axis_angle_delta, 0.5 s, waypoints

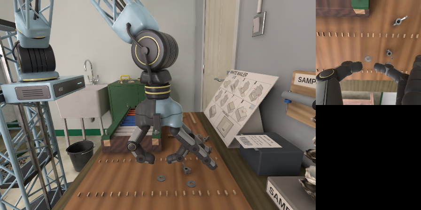R 607 -444 62, 0 1 -100, 99 -10 0, 28, tips 0 -27 158, 30 125 157, 0 24 160, -30 124 157. Camera 595 -820 322, 3 96 -27, 100 -4 -5

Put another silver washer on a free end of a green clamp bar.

position: 0.0 -0.5 -4.7; rotation: -0.61 -0.32 -0.72 0.6; gripper: 2.9; thumb: 0.0 0.0 0.0; index: 0.0 0.0 0.0; middle: 0.0 0.0 0.0; ring: 0.0 0.0 0.0
